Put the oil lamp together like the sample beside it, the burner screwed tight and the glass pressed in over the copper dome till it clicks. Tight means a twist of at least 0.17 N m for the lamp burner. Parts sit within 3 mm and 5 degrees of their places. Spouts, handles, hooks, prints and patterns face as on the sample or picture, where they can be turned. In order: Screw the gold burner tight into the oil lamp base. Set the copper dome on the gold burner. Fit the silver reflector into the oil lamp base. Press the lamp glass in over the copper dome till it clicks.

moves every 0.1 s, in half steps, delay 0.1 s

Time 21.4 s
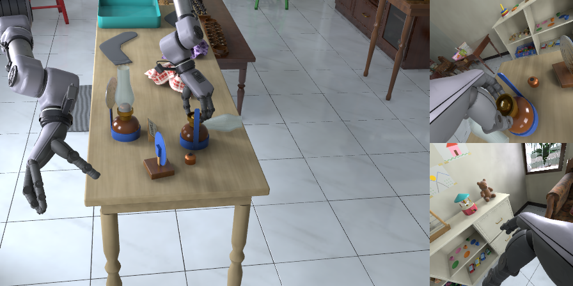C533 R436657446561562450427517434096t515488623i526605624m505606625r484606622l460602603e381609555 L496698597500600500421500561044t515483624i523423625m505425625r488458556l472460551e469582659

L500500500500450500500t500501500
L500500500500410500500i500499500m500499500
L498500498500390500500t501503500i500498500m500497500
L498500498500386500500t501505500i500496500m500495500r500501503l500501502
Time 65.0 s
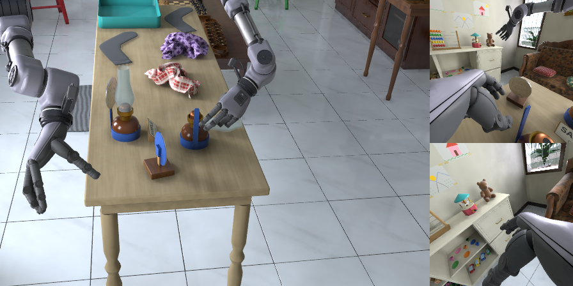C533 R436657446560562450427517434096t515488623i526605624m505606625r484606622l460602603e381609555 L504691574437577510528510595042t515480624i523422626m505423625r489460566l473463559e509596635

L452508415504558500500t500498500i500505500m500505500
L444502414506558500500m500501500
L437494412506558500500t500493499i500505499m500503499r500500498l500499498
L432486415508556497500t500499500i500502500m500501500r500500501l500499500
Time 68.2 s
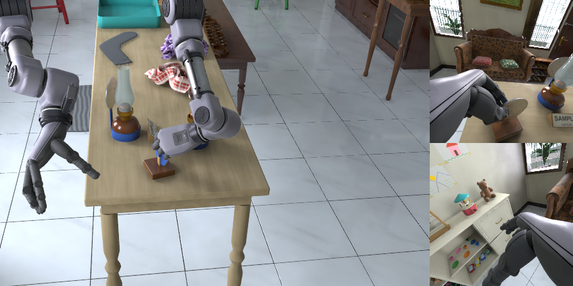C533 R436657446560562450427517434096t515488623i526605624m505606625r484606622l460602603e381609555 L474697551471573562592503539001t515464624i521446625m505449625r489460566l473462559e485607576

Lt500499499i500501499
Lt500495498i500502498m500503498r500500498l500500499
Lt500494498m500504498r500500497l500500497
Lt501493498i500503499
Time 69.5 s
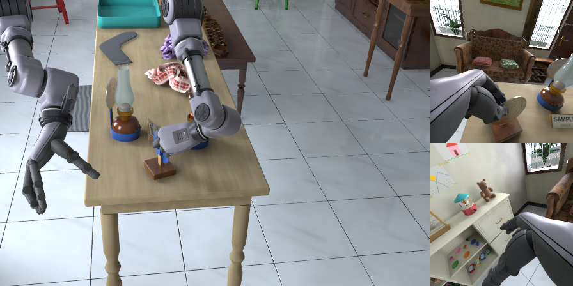C533 R436657446561562450427517434096t515488623i526605624m505606625r484606622l460602603e381609555 L475695551472573562592503539000t515462624i521448625m505450625r489460559l473461553e484607578

L508466531500482502500t500494498r500499499l500499499
L517478567498466502500
L526488602498454504500
L525488619496446504500
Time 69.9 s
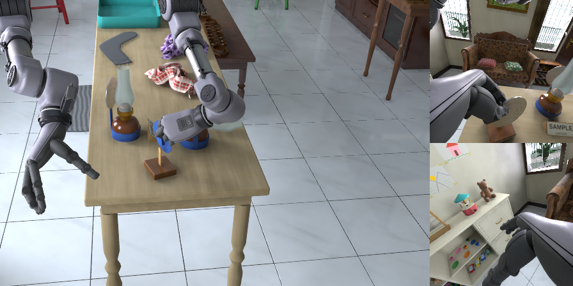C533 R436657446561562450427517434096t515488623i526605624m505606625r484606622l460602603e381609555 L476688556464574557587503550000t515462624i521448625m505450625r488458557l472460552e482609595

L527476624498442506500
L529462620499440508500
L534448602499440508500
L542440583501440508500
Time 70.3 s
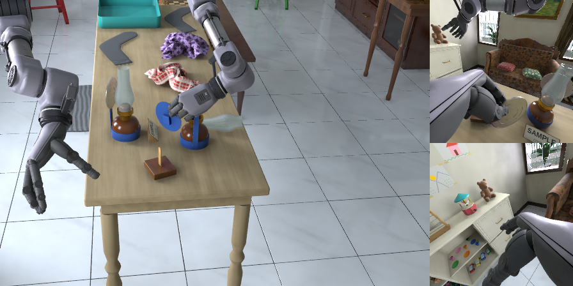C533 R436657446561562450427517433096t515488623i526605624m505606625r484606622l460602603e381609555 L480683580443573538561507579000t515462624i521448625m505450625r488458557l472460551e492601633

L556442558502440506500
L571452533504442502500
L577470508504452498500
L576488494504462494500
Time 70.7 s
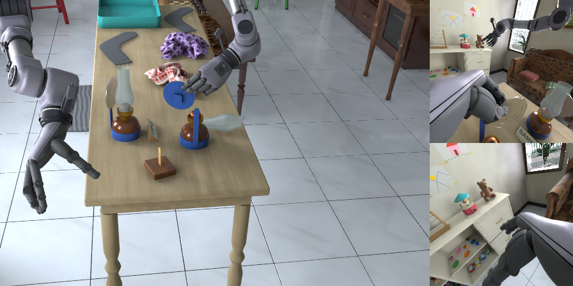C533 R436657446561562450427517434096t515488623i526605624m505606625r484606622l460602603e381609555 L490671591431571513525507597000t515462624i521448625m505450625r488458557l472460551e510580656

L557502488504474494500
L533506488502486496500
L513506491
L506504496
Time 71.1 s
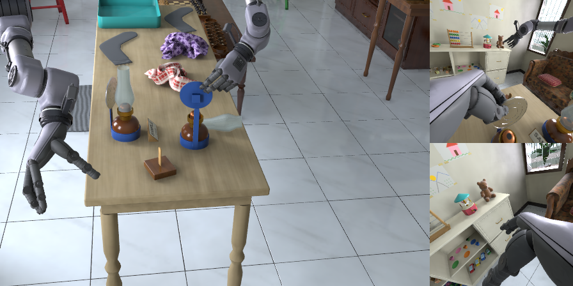C533 R436657446561562450427517434096t515488623i526605624m505606625r484606622l460602603e381609555 L502670589432573501506504600000t515462624i521448625m505450625r488458557l472460551e519573658

hold
hold
hold
L500502498498498500500
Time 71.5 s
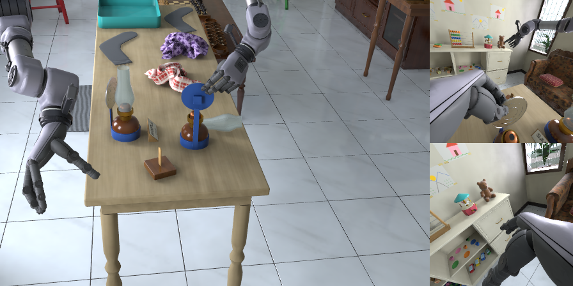C533 R436657446560562450427517434096t515488623i526605624m505606625r484606622l460602603e381609555 L503671589432573500505505600000t515462624i521448625m505450625r488458557l472460551e519574657

L500504496494498502500
L502504494490496505500
L502504494488496505500
L502504494490496503500
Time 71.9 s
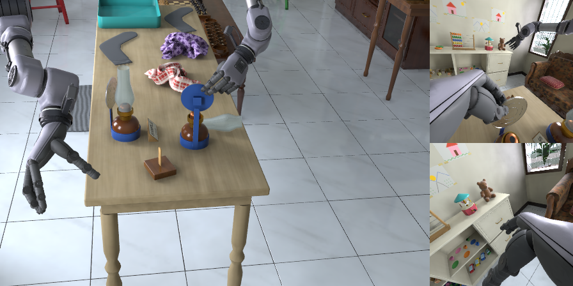C533 R436657446560562450427517434096t515488623i526605624m505606625r484606622l460602603e381609555 L503671588431572496504508600000t515462624i521448625m505450625r488458557l472460551e519575656

L502506494490498503500
L502506494492498503500
L500508496
L500510500
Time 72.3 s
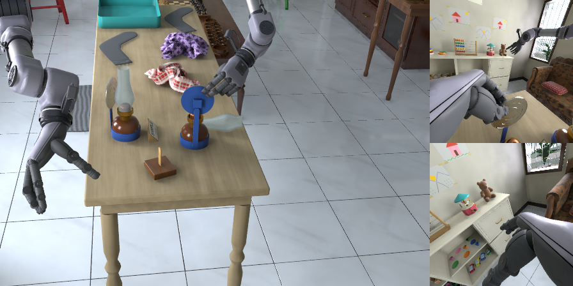C533 R436657446560562450427517434096t515488623i526605624m505606625r484606622l460602603e381609555 L503672586430570490501515599000t515462624i521448625m505450625r488458557l472460551e518578655

L500510500
L500510500
L500510500
L500512500
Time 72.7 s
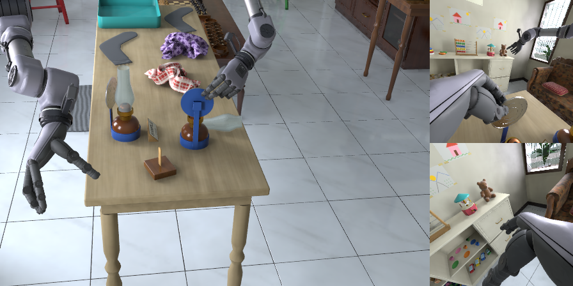C533 R436657446560562450427517434096t515488623i526605624m505606625r484606622l460602603e381609555 L503674586429570490501516599000t515462624i521448625m505450625r488458557l472460551e516580653

L500512500
L500510500
L500510500
L500510500
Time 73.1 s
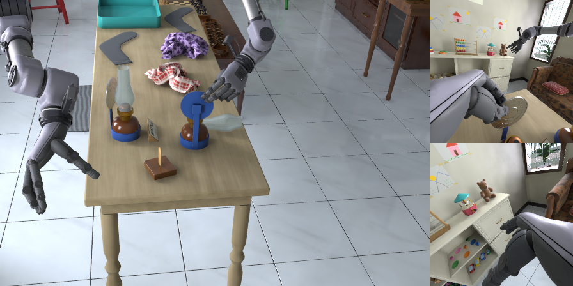C533 R436657446560562450427517434096t515488623i526605624m505606625r484606622l460602603e381609555 L503677586429570490501516599000t515462624i521448625m505450625r488458557l472460551e515582652

L500510500
L500508500
hold
hold
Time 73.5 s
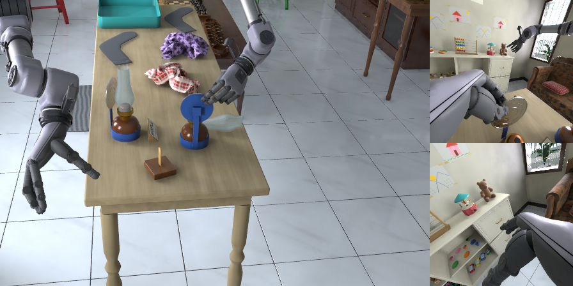C533 R436657446560562450427517434096t515488623i526605624m505606625r484606622l460602603e381609555 L503679586429570490501516599000t515462624i521448625m505450625r488458557l472460551e514583651

hold
Lt501497499i500501499m500502499
Lt500501500i500501500m500501500
Li500499500m500499500
hold
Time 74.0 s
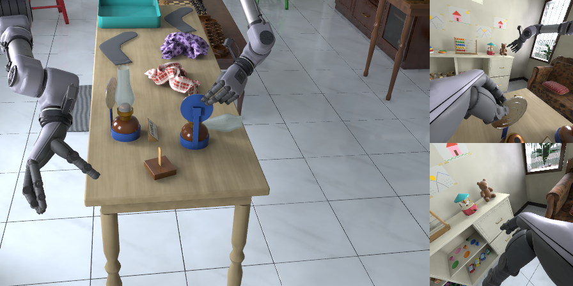C533 R436657446560562450427517434096t515488623i526605624m505606625r484606622l460602603e381609555 L503679586429570490501516599000t515463624i521447625m505450625r488458557l472460551e514583651

Lt500501500i500498500m500498500
L504498500m500498500
L516484501t500505500i501495500m500495500
L528470500500502498500t500508500i501491500m500488500r500501504l500502504
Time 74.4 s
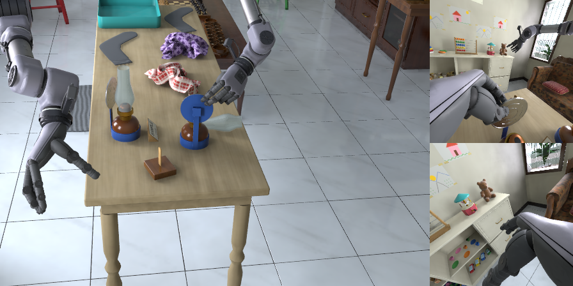C533 R436657446560562450427517434096t515488623i526605624m505606625r484606622l460602603e381609555 L503679586429570490501516599002t515464624i521446625m505448625r488458557l472460551e514583651

L532476496507510491500i501491500r500502506l500501504
L527492488515520485500t500504500r500502506l500501505
L521512486518520479500t500500501r500501505l500501504
L519522491518514477500m500499500l500501504
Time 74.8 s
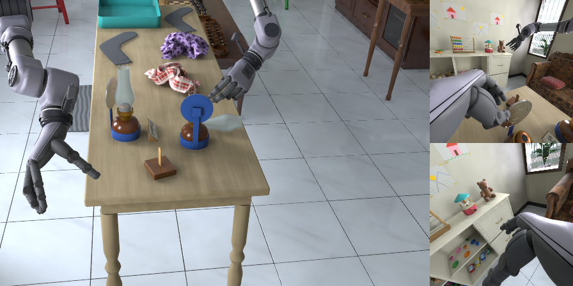C533 R436657446561562450427517434096t515488623i526605624m505606625r484606622l460602603e381609555 L509675586433574498509510599019t515471624i522437625m505437625r489460562l473461555e520579652

L514520497513508481500t500499500r500500502
L508512499507504485500
L504506500r500500501
L500502500502500498500
